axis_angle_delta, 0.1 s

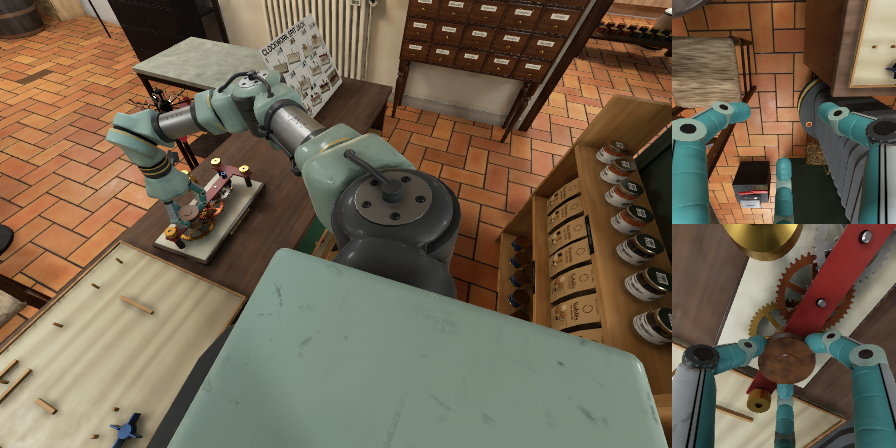R 569 -375 89, 1 0 -100, -100 3 -1, 45, tips 0 -27 145, 27 16 145, -28 18 145. L 406 354 257, 0 0 -100, 42 -91 0, 75, tips 0 46 146, 39 -23 147, -40 -23 146. Base. Head -71 53. Camera 45 -68 650, 20 -57 -80, -95 -33 0

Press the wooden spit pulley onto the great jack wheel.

right position: -0.1 0.0 0.1; rotation: 0.15 0.68 0.72 0.5; gripper: 3.1; thumb: 0.0 1.8 -0.8; index: -2.7 -1.5 -1.3; middle: 2.5 -1.6 -1.2
left position: 0.2 -0.1 0.0; rotation: 0.46 0.88 -0.13 0.1; gripper: 7.6; thumb: 0.0 0.0 0.0; index: 0.0 0.0 0.0; middle: 0.0 0.0 0.0
base: 0.0 0.0 0.0
